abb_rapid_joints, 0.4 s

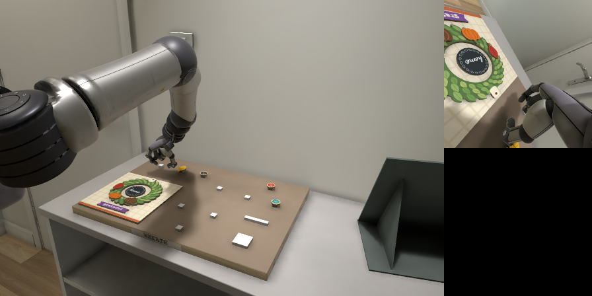R joints 108 12 32 71 2 -33 -96, 566 4 60, 15 -4 -99, 1 100 -4, 23, tips 14 15 90, 14 64 92, 5 37 62, -8 34 55. Torso joints 776. Base. Camera -170 -552 495, 83 40 -38, 44 -90 0
MoveAbsJ [108.0,11.6,32.1,71.4,2.1,-32.7,-96.5], vmax, fine, tool0;
g_MoveTo 22.8;
Set_thumb [13.7,15.0,90.5];
Set_index [13.7,64.0,91.7];
Set_middle [5.2,36.7,61.9];
Set_ring [-8.4,34.0,55.0];
Set_torso [776.0];
Set_base [0.0,0.0,0.0];

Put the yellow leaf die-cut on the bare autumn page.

MoveAbsJ [97.7,11.1,36.3,49.2,1.6,-42.4,-103.4], vmax, fine, tool0;
g_MoveTo 22.9;
Set_thumb [13.7,14.8,90.5];
Set_index [13.9,64.0,91.8];
Set_middle [5.2,36.6,61.3];
Set_ring [-8.3,34.1,54.8];
Set_base [-0.1,0.0,0.0];
